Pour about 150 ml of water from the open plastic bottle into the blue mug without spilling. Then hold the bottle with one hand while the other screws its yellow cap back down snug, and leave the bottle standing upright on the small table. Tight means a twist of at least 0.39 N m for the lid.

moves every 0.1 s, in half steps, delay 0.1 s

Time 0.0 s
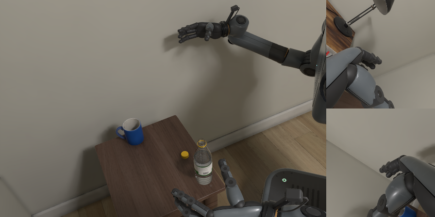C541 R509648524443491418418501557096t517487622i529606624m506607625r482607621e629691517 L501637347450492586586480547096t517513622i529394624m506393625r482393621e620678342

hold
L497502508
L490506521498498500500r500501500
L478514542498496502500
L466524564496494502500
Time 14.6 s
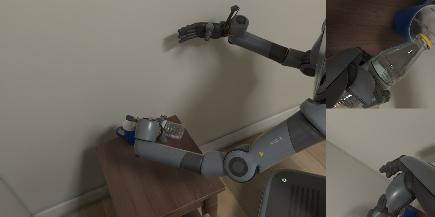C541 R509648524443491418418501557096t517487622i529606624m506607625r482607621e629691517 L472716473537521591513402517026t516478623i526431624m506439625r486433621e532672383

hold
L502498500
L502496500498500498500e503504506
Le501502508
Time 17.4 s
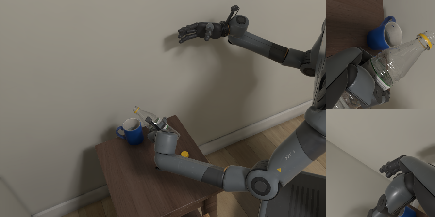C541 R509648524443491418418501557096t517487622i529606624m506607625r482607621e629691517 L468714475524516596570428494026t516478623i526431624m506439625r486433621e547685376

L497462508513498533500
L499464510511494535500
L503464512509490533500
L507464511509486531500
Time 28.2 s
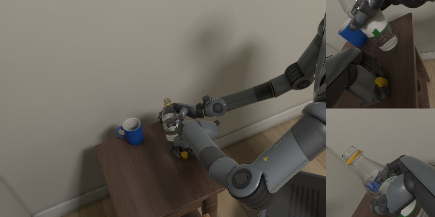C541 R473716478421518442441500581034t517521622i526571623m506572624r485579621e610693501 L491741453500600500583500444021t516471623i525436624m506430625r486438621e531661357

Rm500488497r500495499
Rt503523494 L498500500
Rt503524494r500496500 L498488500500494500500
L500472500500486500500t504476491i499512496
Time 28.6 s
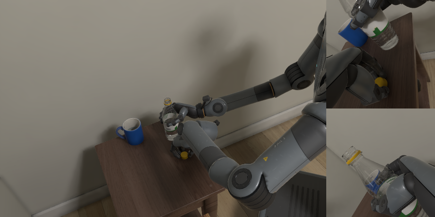C541 R473716478421518442441500581030t516522622i526569624m506569624r485577620e610693501 L491740453500600500584500445020t516470623i525437624m506430625r486438621e530661357

L502446502500476500500t503483495i499508498m500510497
Rr500496500 L500424502500466500500
L500410500500458500500t503481494i499510497m500511496
L500402500500454498500t503478492i499512496
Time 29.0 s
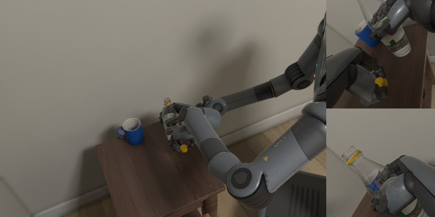C541 R473716478421518442441500581030t516522622i525568624m506569624r485576621e610693501 L491725453500600501594500467021t517470623i525437624m506430625r486438621e529659357

L500396502500452498500t504474490i499514495m500512495e483490528
L502396502498450500500t504473490e477488536
L500398504498450500500t504473490i499515495m500513496r500501500e462462546
Ri499486497r500495499 L497400508500448498500e451436557
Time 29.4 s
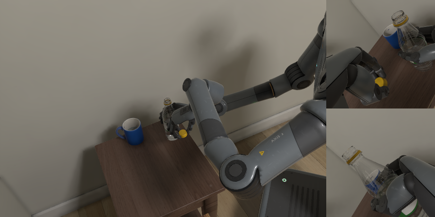C541 R473716478421518442441500581030t516522622i525568624m506569624r485576621e610694501 L491702453500600501600500504019t517470623i525437624m506430625r486438621e523654364

R500500500 L490410521500442498500e451426575
L483424534498438498500e457426595
L476440547498438498500e468432606
L473454555500438500500e481434612
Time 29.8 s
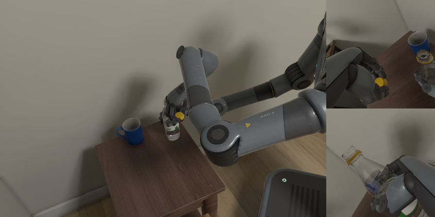C541 R473716478421518442441500581030t517522622i525568624m506569624r485576621e610694501 L488686460501600500588499548019t517470623i525438624m506430625r486439621e514639383

L472464559500438500500e493434615
Re498498504 L470472561500438500500e508436618
L470478559500440500500e521444616
L471486555500442500500e535460615
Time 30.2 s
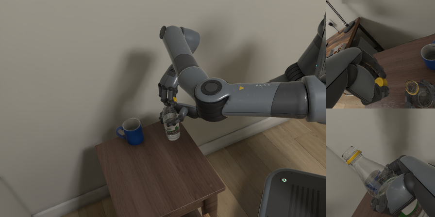C541 R473716478421518442441500581029t517522622i525568624m506568624r485576621e610693501 L481679474501600500556500583019t517470623i525438624m506430625r486439621e515625408

Re500500500 L476510545500448500500e544478604
L479530532502456502500e550494596
L482530522502466502500
L489524513502478502500t503473490i499514495m500514495
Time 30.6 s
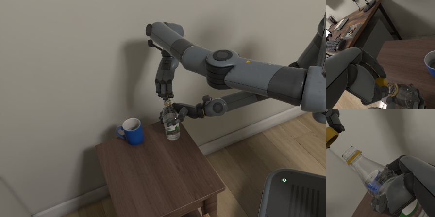C541 R473716478421518442441500581029t517522622i525568624m506568624r485575621e610693501 L477683482501600500525500597019t517470623i525438624m506430625r486439621e526623430

L494514505500490502500
Lt503476491i499512496m500513495
Lt502482494i499509497m500511496
hold
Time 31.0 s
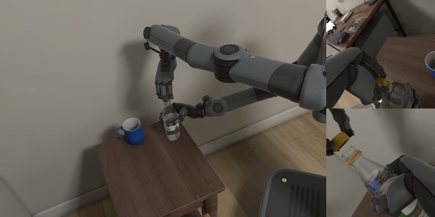C541 R473716478421518442441500581029t517522622i525568624m506568624r485575621e610693501 L476685482500600500521500598020t517470623i525438624m506430625r486439621e529624434

L500502498
L500504498t503481494
L500506496
L500508496
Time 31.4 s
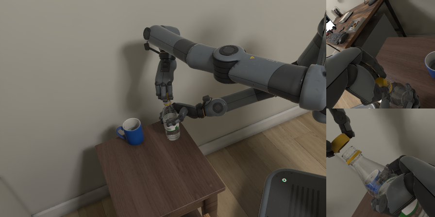C541 R473716478421518442441500581029t517522622i525568624m506568624r485575621e610693501 L476686482500600500521500598020t517471623i525438624m506430625r486439621e529624433

L500508496
hold
L500502500
hold
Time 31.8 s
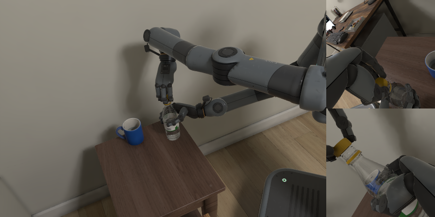C541 R473716478421518442441500581029t517522622i525568624m506568624r485575621e610693501 L476687481500600500521500598020t517471623i525438624m506430625r486439621e528625433

hold
hold
L500502502500504496500
L500504502499510492500
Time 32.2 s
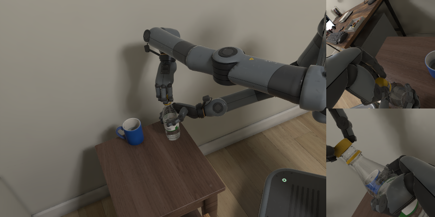C541 R473716478421518442441500581029t517522622i525568624m506568624r485575621e610693501 L476688482501600500522500598020t517471623i525438624m506430625r486439621e529625433

L500506502499510494500
L498510500500506496500
L500512500
L500510500
